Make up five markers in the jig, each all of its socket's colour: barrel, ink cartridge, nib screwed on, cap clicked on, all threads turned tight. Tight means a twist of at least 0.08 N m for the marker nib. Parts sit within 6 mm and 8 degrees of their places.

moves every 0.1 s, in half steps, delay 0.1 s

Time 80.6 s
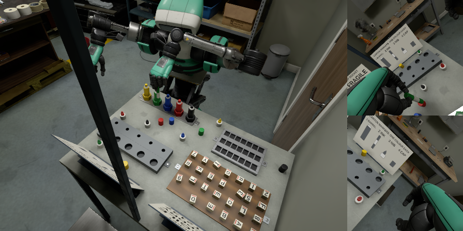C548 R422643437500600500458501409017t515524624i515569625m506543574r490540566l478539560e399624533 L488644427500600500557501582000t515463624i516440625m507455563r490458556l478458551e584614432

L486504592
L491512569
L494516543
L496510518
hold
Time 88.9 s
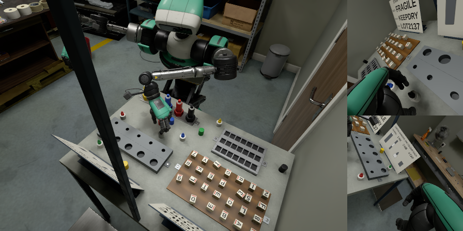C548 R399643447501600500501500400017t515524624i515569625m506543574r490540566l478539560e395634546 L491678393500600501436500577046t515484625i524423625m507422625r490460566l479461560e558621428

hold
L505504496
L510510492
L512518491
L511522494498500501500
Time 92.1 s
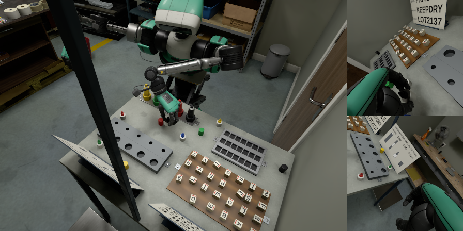C548 R399643448501600500501500400017t515524624i515569625m506543574r490540566l478539560e395634546 L503669400500600500420500560021t516471625i524435625m506435625r490460562l479460555e565609434

L578454557502472499500t501487496m500508497r500500497l500500498e563472522
L580464558502470499500i499506498l500500498e564482519
L579476559501470497500t500487496r500499497l500499498
L573484555501470497500l500499498e556488520
L555500540502474499500e540492516
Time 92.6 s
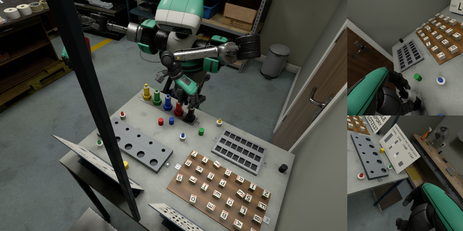C548 R399642447501600500501500400017t515524624i515569625m506543574r490540566l478539560e396633546 L523660414500600499407500537021t516471624i524435625m507436625r490459557l479459552e582603439

L532510525502480499500r500499499l500499499
L515510512502488499500
hold
Lr499499499
hold
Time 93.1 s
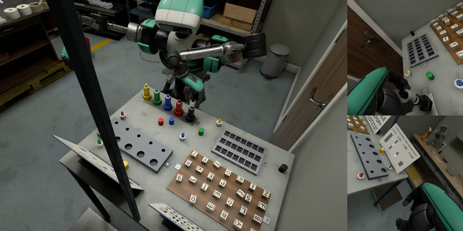C548 R399643447501600500501500400017t515524624i515569625m506543574r490540566l478539560e396633546 L528661418500600500404500528021t516471624i524435625m507436625r490458556l478458551e585603440

L500500500501500497500
L498504501502500495500
L498508501504500494500e485494501
L498512501502500495500
L500514500501500496500
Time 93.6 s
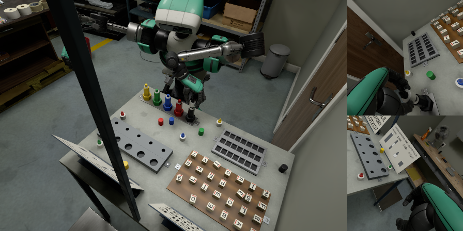C548 R399643447501600500501500400017t515524624i515569625m506543574r490540566l478539560e396633546 L528663418504600502404503528021t516471624i524435625m507436625r490458556l478458551e582602440

L501516502501500497500
L501516502
L500514500
L500512500
L500506500500504500500
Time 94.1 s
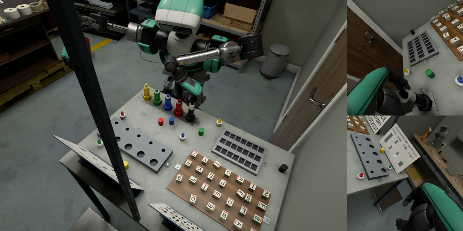C548 R399642448501600500501500400017t515524624i515569625m506543574r490540566l478539560e396633546 L528667418505600503404504528021t516471624i524435625m507436625r490458556l478458551e581604439

L500502500500512500500
L501502502501538502500
L501502502501568502500
L503502501500592500500e560510514
L501502502500604500500
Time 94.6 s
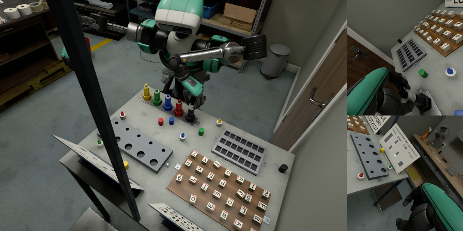C548 R399643448501600500501500400017t515524624i515569625m506543574r490540566l478539560e396633546 L528667418505600501425503566021t516471624i524435625m507436625r490458556l478458551e590605441

L501502502500610500500e597558510
L501504502500612500500e608592506
L503504501500610500500e609610514
L503502501500610500500
L503502501498610501500
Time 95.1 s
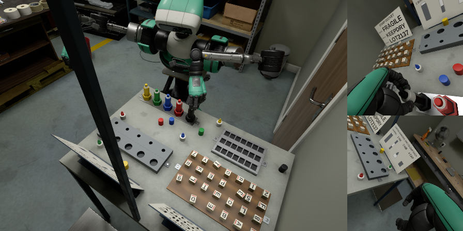C548 R399642447501600499501499400017t515524624i515569625m506543574r490540566l478539560e396633546 L528667418504600497515502599021t516471624i524435625m507436625r490458556l478458551e615626445

L503502501499610503500
L503502501501612502500
L502504499500612500500
L502504499501610502500t499488497i500505499m499508497r500499500
L502502499501610502500
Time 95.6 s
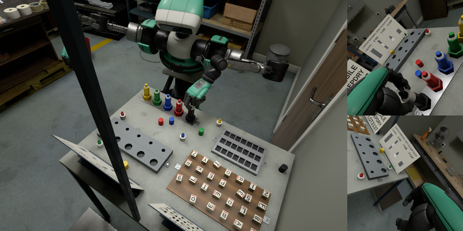C548 R399642448501600499501499400017t515524624i515569625m506543574r490540566l478539560e396633546 L528667418499600496591502541021t516471624i524435625m506436625r490458556l478458551e628642454

L501502497501610502500
L499504498501610502500e466472463
L499502498501610502500
L499502498500612500500
L499502498502612499500e427464439
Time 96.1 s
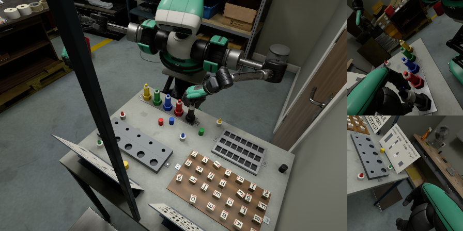C548 R399642448501600500501500400017t515524624i515569625m506543574r490540566l478539560e396633546 L528667418496600499584503446020t515471624i524436625m506436625r490457556l478458551e618636444

L500502500502612499500
L498502501502610499500e415474446
L498502501502610499500
L498502501500612500500e412474462
L498502501500610500500e417462475
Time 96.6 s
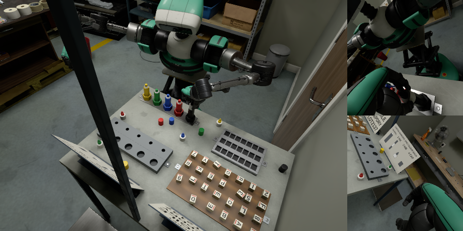C548 R399642447501600500501500400017t515524624i515569625m506543574r490540566l478539560e396633546 L528667418496600504500504400020t515472624i524436625m506436625r490457556l478458551e597629431

L496502501500600500500e427430499
L498502501501584497500e436412517
L501500502501550497500e459438517
hold
L502502499500504500500
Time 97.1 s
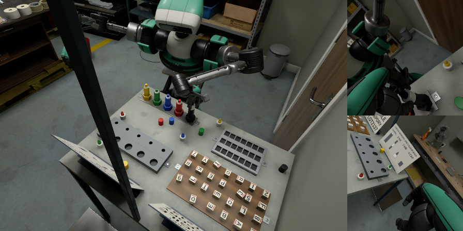C548 R399643448501600500501500400017t515524624i515569625m506543574r490540566l478539560e396633546 L528667418499600506445504417020t516472624i524436625m506437625r490457556l478458551e584614432

hold
hold
L499502503500498500500t499490498i499503499m500506498
L499502503500496500500t500497499i500501499m500502499
L501502502500494500500t500501500i500499500m500499500
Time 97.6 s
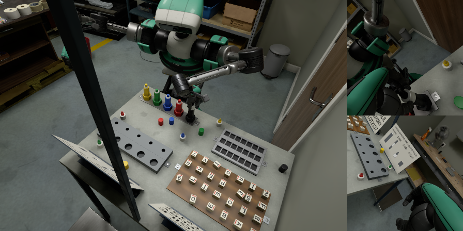C548 R399642448501600500501500400017t515524624i515569625m506543574r490540566l478539560e396633546 L528667418499600505445504416021t515472624i524436625m506436625r490457556l478458551e584614432

L500502500500488500500t500501500i500499500m500499500
L500500500499462498500t500501500i500498500m500498500e517498507
L500498500497432499500t500502500i500497500m500497500e539510507
L501498502497410499500t500505500i500494500m500494500r500501501l500501501e564534507
L503500501498398501500m500494500r500502504l500500503e581546511
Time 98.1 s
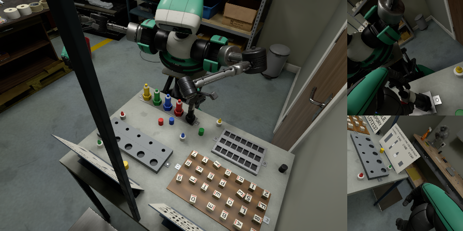C548 R399643448501600499501499400017t515524624i515569625m506543574r490540566l478539560e396633546 L527667418498600503487503401029t515476624i524432625m506432625r490458556l478459551e592618434

L503500501499392498500r500501503l500501504e589546523
L501496502499392498500r500501507l501503504e589552530
L501496502499392498500l501502504
L500498500499390498500l501501504
L500498500500390500500r500500502
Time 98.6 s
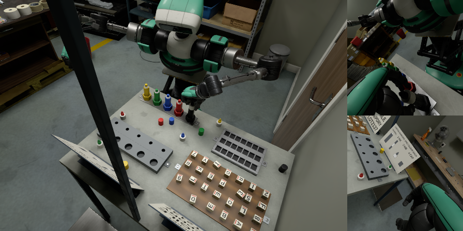C548 R399642448501600500501500400017t515524624i515569625m506543574r490540566l478539560e396633546 L528667418500600501576501435036t515479624i524428625m506428625r490460564l479461558e614630442

L500498500500392500500i499499501
L501498502500392500500r500500501
L501498502500392500500
L500498500500392500500
L500498500500390500500
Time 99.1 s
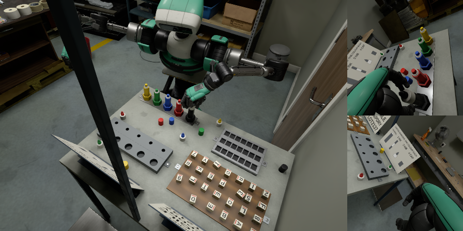C548 R399642448501600500501500400017t515524624i515569625m506543574r490540566l478539560e396633546 L528667418500600501596499528036t515479624i524427626m506428625r490460566l479461559e627639453

L498498501500390500500
L498500501500390500500
L500500500500390500500e461456463
L500500500500390500500
L500500500499390498500
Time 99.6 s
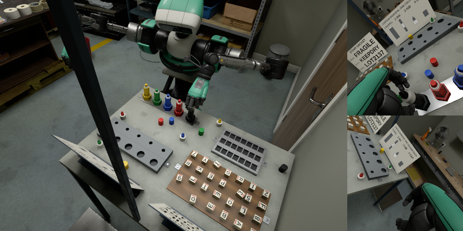C548 R399642448501600500501500400017t515524624i515569625m506543574r490540566l478539560e396633546 L528667418499600501529500596036t515479624i523427626m506428625r490460566l479461559e620632448

L499498498499390498500e407418448
L499500498501390497500e400416459
L500500500501390497500
L501500502501390497500e400442476
L501500502503392497500e409444490
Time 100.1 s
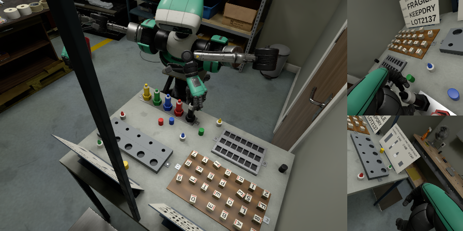C548 R399643448501600500501500400017t515524624i515569625m506543574r490540566l478539560e396633546 L528667418499600500436499576036t515479624i523427626m506428625r490460566l479461559e597614438

L500498500501402497500e423450500
L500498500501418497500e441458506
L501498502501450497500
L501498502500482500500
hold
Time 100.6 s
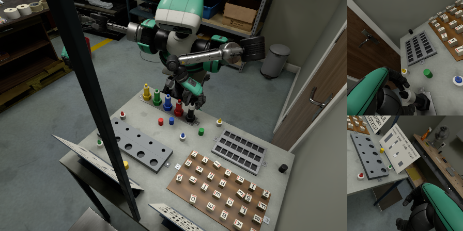C548 R399642448501600500501500400017t515524624i515569625m506543574r490540566l478539560e396633546 L528667418501600500404501527036t515479624i523427626m506428625r490460566l479461559e584605438

hold
L500500500500502500500t500497500i500505500m501502501
L500500500500504500500t500495500i500507500m501507501
L502500499502506499500t500495500i500507499m500505500
L502500499500506500500t500495500i500505500m500506500
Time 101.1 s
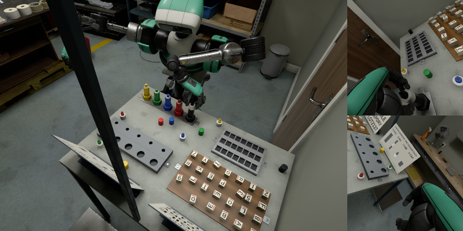C548 R399642448501600500501500400017t515524624i515569625m506543574r490540566l478539560e396633546 L528667418500600500405500530026t515475624i524434626m507433626r490460566l479461559e585606438

L500500500500506500500t500496500i500503500m500504500
L500500500500512500500t500497499i500502499m500502499
L500500500500538500500t501489497i499506498m500504498r500500498l500499498
L501500502500568500500t501482494i499509497m499507496r500500497l501500497
L501500502500590500500t501481494i499509497m499508496r500500497l501500497e563516516
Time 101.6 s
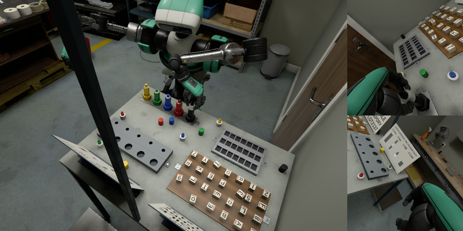C548 R399643447501600500501500400017t515524624i515569625m506543574r490540566l478539560e396633546 L528667418500600501417500556021t516472624i524436625m506436625r490459564l479461558e590607439

L503500501500602500500t501481495i499511497m500509497r500500497l501499498
L501498502500606500500r500500497l501500498e595558515
L500498500500608500500i498510497l500500498e598586513
L500500500500608500500t501482494r500500497l500500498
L502500499500608500500
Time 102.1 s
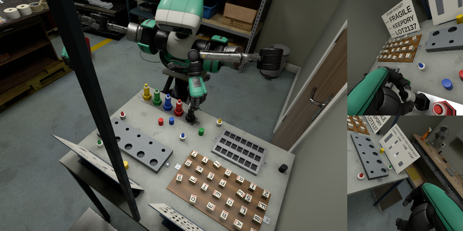C548 R399643447501600500501500400017t515524624i515569625m506543574r490540566l478539560e396633546 L528667418500600501498499600020t516471624i524436625m507436625r490460560l479460554e613623444

L501500502500608500500r500499497l500499498
L501500502500608500500
L502500499501608502500
L502500499501610502500r500499499l500499499
L500500500501610502500
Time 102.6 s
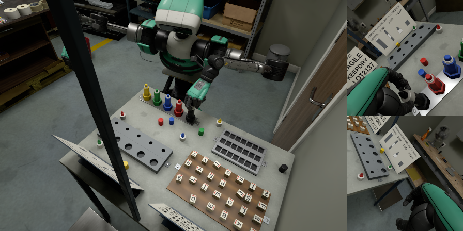C548 R399642448501600499501499400017t515524624i515569625m506543574r490540566l478539560e396633546 L528667418501600500582499557020t516471624i524436625m507436625r490459557l478459552e627641453

L500500500503608501500
L500500500502608499500r499499499e476476475
L500500500502610499500
L500500500502610499500
L499500503502610499500
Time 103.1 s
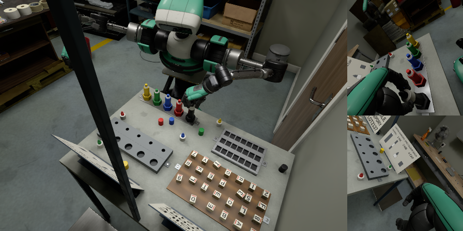C548 R399642448501600499501499400017t515524624i515569625m506543574r490540566l478539560e396633546 L528668418501600500593500462020t516471624i524436625m507436625r490457556l478459551e620636446

L498500501502610499500e427466444
L500500500502610499500
L500500500500608500500e419474453
L500500500500608500500e423476462
L501500502500608500500e423476468
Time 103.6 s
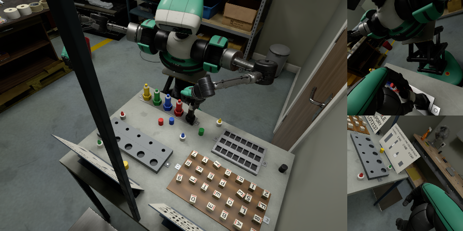C548 R399642447501600500501500400017t515524624i515569625m506543574r490540566l478539560e396633546 L528668418500600501519501402020t516471624i524436625m507436625r490457556l478459551e600629433

L500500500500606500500e428474477
L498500501499598498500e437446497
L500498500499582498500e446422515
L503498501500548500500e467444516
L501498502500518500500
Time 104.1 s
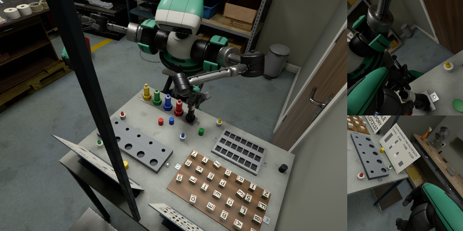C548 R399643448501600500501499400017t515524624i515569625m506543574r490540566l478539560e396633546 L528667418500600501445501416020t516471624i524436625m507436625r490457556l478459551e585616432

hold
L502500499
hold
Lt500489497i499506498m500505498
L500500500500496500500t500498500i500501500m500501500
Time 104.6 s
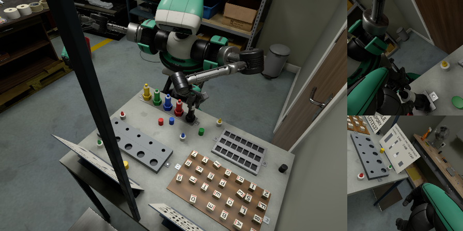C548 R399642448501600500501500400017t515524624i515569625m506543574r490540566l478539560e396633546 L528667418500600501444501417020t516472624i524436625m507436625r490457556l478459551e585616432

L500500500500494500500t500501500i500499500m500499500
L500500500500492500500t500501500i500498500m500498500
L500500500500480500500t500501500i500498500m500498500
L501500502500454500500t500502500i500497500m500498500e521502505
L501500502498426501500t500506500i500494500m500494500r500501502l500501502
